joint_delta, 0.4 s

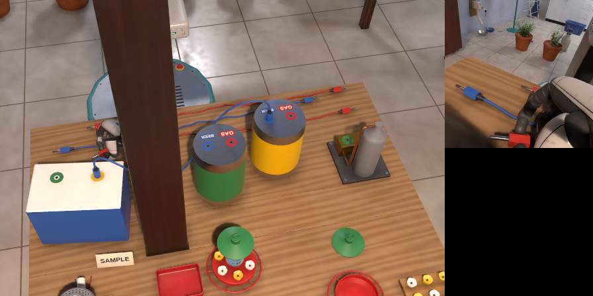R joints 5 70 47 -67 119 140, 679 -199 9, 7 -39 -92, -99 -15 -1, 2, tips 20 50 154, 30 83 155, 9 64 89, -14 61 80, -31 59 72. Torso joints 459. Base. Camera 1889 -34 1563, -59 13 -79, 19 98 1

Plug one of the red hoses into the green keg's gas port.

R505433521563519492498t505511495i498489495m500501499r500501498l500500499 B500500500
